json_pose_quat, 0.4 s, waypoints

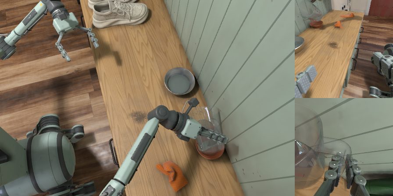R 863 -168 210, 80 -45 -40, 5 -62 78, 9. L 474 304 198, 26 -85 -46, -91 -38 18, 116. Camera 574 -272 1007, 10 37 -92, 96 -28 0
{"right": {"position": [0.863, -0.168, 0.210], "rotation": [0.379, 0.810, 0.213, 0.393], "gripper": 0.009}, "left": {"position": [0.474, 0.304, 0.198], "rotation": [0.351, 0.735, -0.433, 0.385], "gripper": 0.116}}

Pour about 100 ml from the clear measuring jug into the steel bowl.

{"right": {"position": [0.863, -0.253, 0.209], "rotation": [0.387, 0.814, 0.199, 0.386], "gripper": 0.000}, "left": {"position": [0.474, 0.304, 0.199], "rotation": [0.351, 0.736, -0.433, 0.385]}}
